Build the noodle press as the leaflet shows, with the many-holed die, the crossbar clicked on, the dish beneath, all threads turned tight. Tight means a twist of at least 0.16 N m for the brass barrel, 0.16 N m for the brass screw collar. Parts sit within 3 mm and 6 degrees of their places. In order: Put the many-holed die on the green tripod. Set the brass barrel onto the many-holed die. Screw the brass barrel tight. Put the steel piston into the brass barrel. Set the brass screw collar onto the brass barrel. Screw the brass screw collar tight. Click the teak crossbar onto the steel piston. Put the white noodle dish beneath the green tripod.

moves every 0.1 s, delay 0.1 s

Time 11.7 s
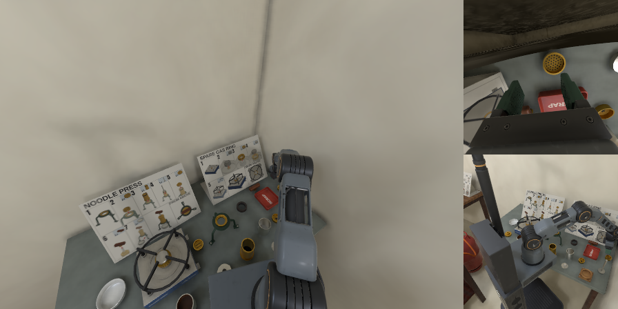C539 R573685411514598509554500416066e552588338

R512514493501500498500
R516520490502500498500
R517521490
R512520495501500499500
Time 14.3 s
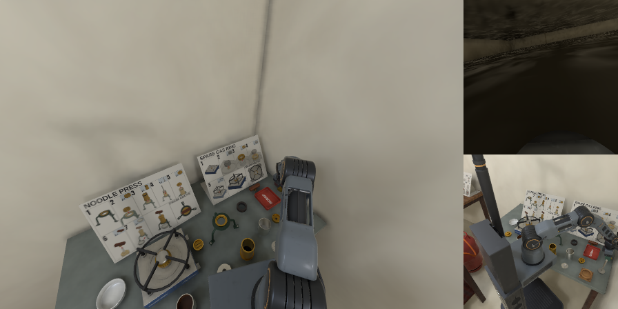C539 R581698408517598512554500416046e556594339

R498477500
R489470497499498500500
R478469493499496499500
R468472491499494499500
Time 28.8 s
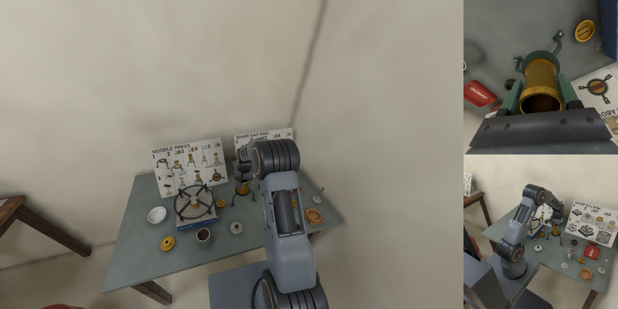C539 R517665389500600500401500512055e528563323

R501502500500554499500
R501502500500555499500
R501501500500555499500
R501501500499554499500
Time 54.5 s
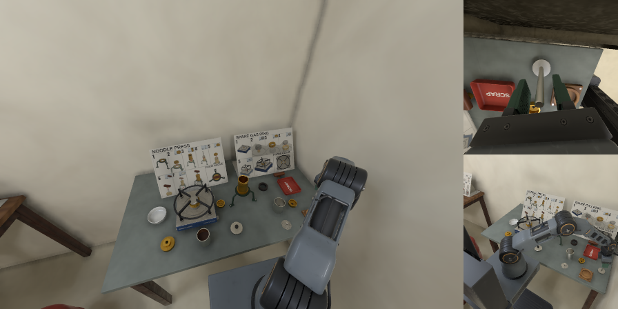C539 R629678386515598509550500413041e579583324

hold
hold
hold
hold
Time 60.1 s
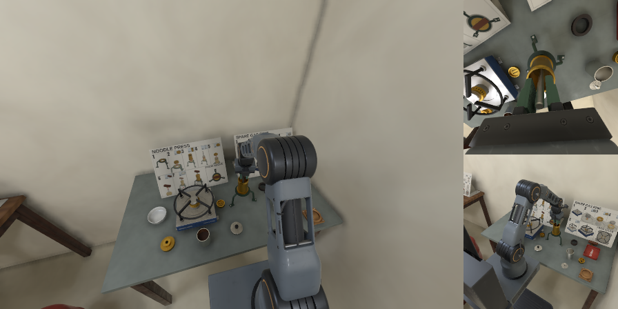C539 R518650389499599516600500504019e530554311

hold
hold
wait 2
R500488500
R500475499500499500522
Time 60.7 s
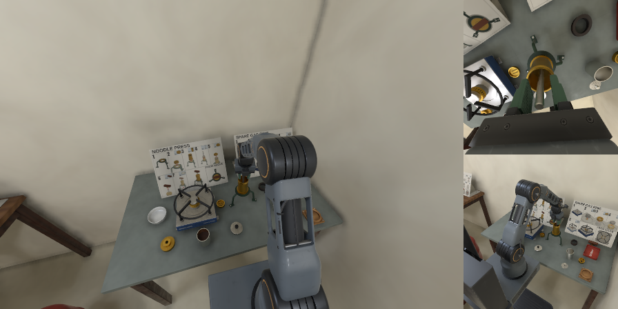C539 R518650389500599516600500504033e530554311

R499467499
R495467497500498500500
R483478489499493499500
R471490480499488498500
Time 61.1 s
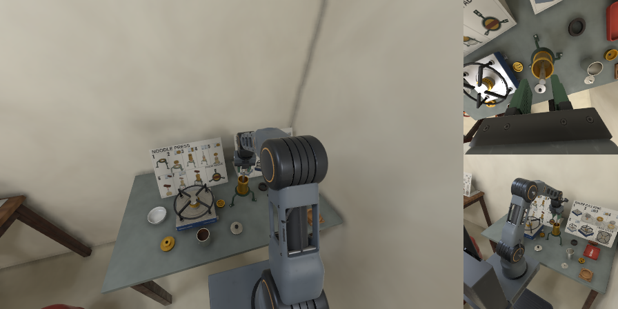C539 R516636388499599517600500507040e530550305

R460502472498481497500
R453510467498476496500
R451513466498474496500
R451514465497473497500
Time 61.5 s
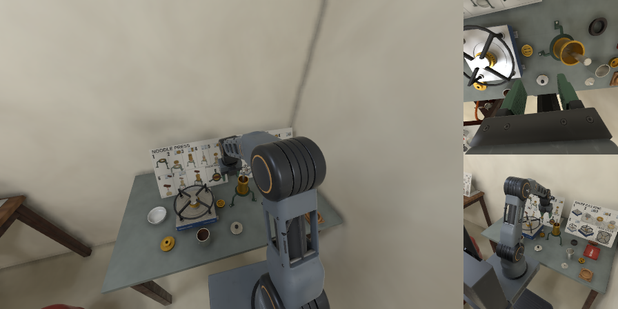C539 R497637375500599514593495537055e525548299

R451515465497473497500
R451515466497473498500
R450515466497472498500
R450515466498472498500
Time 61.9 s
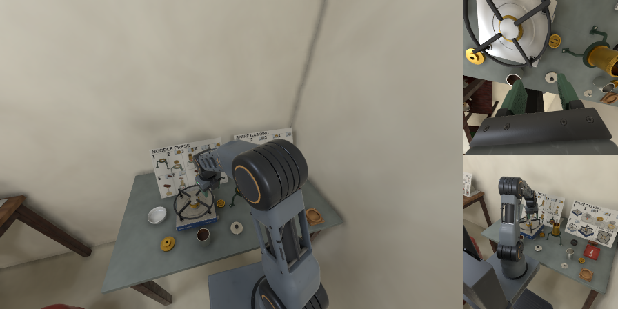C539 R475644360500600510569493572055e518548296

R450515466498473498500
R451515466497473498500
R451516466497473499500
R450516466497473499500
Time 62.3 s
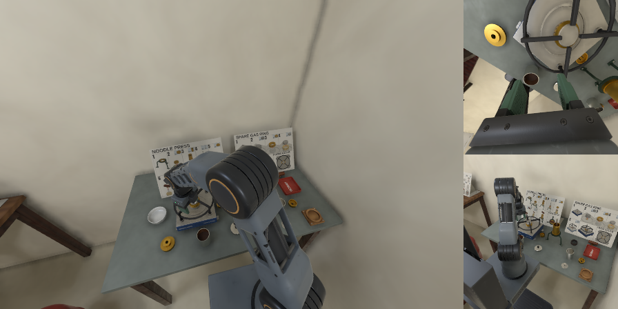C539 R453651344501600507533494594055e507552295

R451519466497474499500
R454525468497476500500
R461535474497478500500
R470544481498481500500
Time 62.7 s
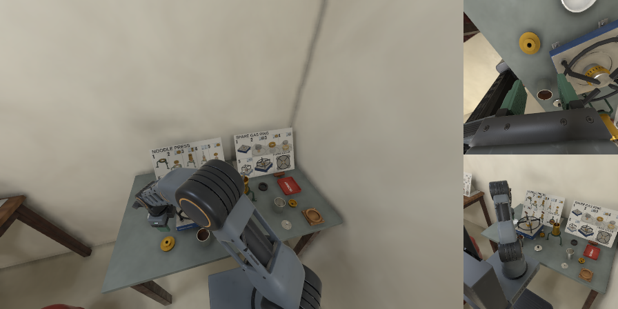C539 R434658331501600503500497600055e493559294

R483550489498486501500
R494550496498490501500
R499539500499494501500
R500526500
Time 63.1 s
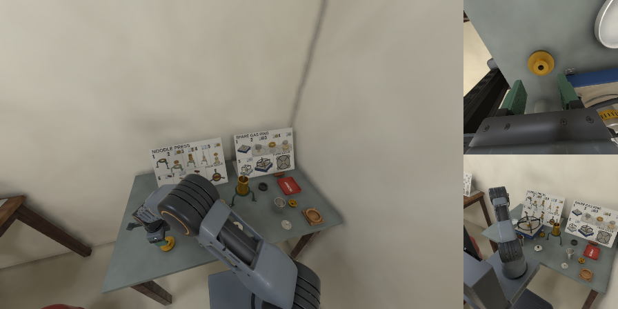C539 R426681325501600500475500597055e481571296

R500513500500499501500
hold
hold
hold
hold
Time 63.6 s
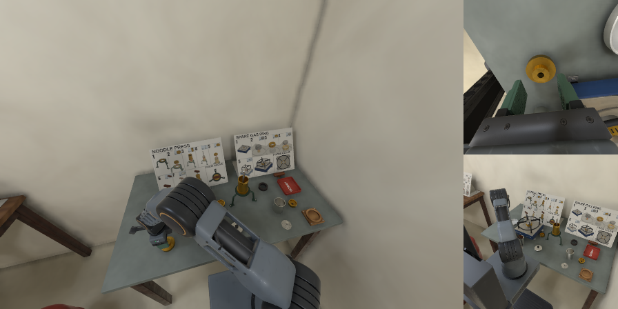C539 R426686325500600500474500597055e479575298

R500511500
R500521500
R500523500
R500518500
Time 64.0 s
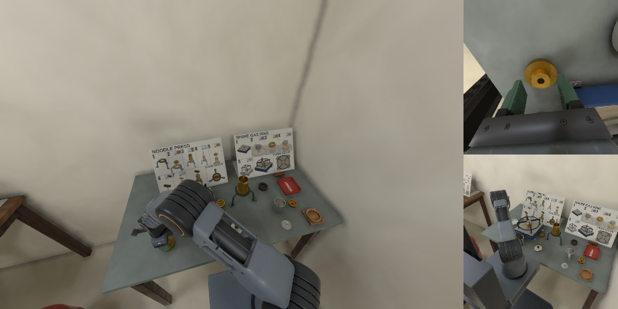C539 R426692325500600500474500597055e477578299

R500510500
hold
hold
R500500500500500500460
R500500500500500500460
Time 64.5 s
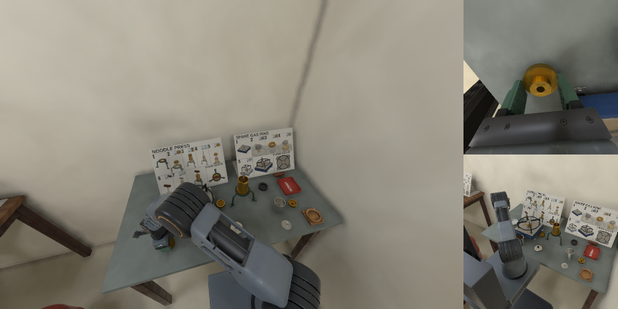C539 R426696325500600500474500597055e475582300

R500500500500500500460
hold
R500500500500500500460
R500500500500500500463
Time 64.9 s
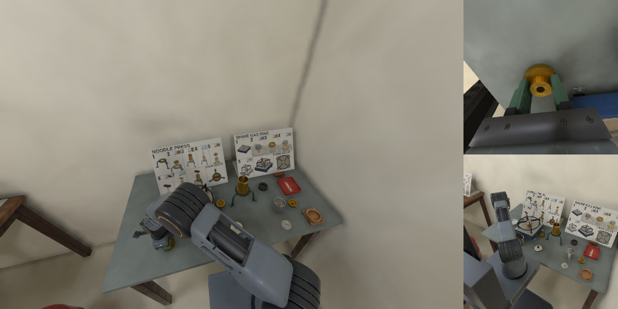C539 R426696325500600500474500597034e475582300

hold
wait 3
R500488500
R501473500500499500500
R503458497500493500500
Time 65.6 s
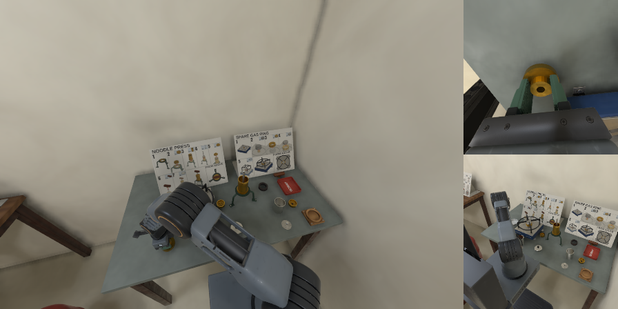C539 R426694325500600500474500597033e476581299

R507449494499486500500
R517446493499480499500
R528448495500476499500
R541456500500477500500
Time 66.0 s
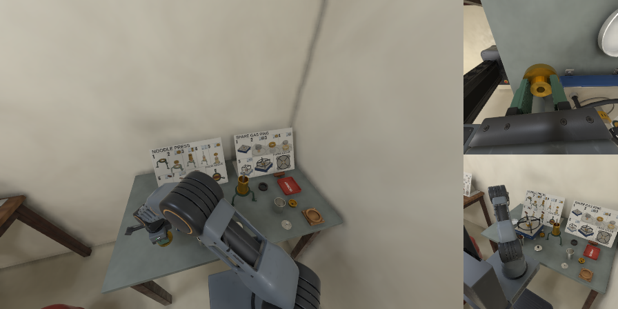C539 R429673323500600500456500590033e485566294

R550465505499479500500
R555473510499482500500
R557478514500484500500
R555481520500486499500
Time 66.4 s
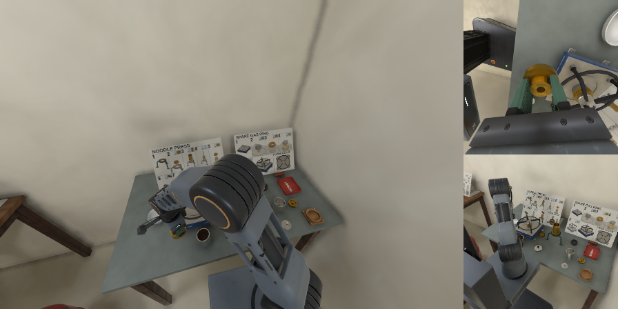C539 R450657325499600500430500571033e503551290

R552482527500488499500
R547482535500489499500
R541482543500490499500
R534482549500489500500
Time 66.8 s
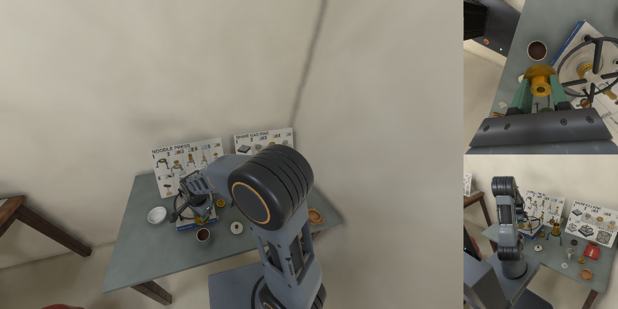C539 R473649337500600500417500556033e518545288

R528482553500487500500
R525483556500486500500
R523484557501485500500
R523484557501484500500
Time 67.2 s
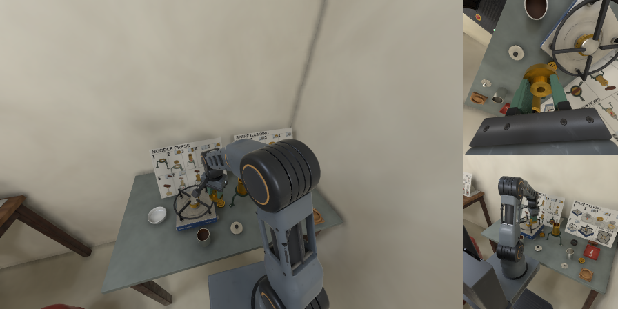C539 R486641359499600499408500540033e521547296

R525483556500484500500
R527484551500486500500
R527486543501490500500
R523489530501495500500
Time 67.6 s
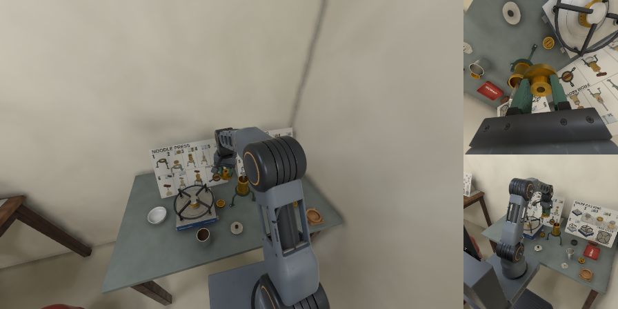C539 R495635380500600499402500520033e523553308

R517492518
R509496508
hold
hold
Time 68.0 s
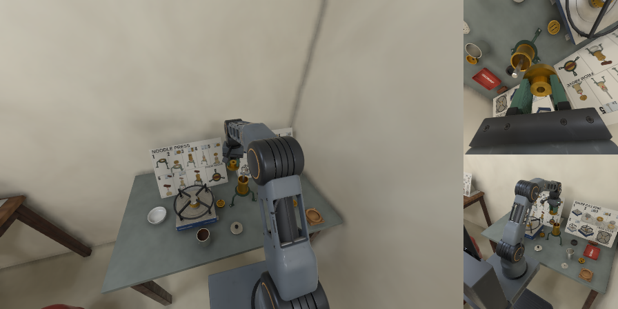C539 R504630392500600499401500513033e525556313

R500499500
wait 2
R512500498500498500500
R524501495500496500500
R529501493500496500500
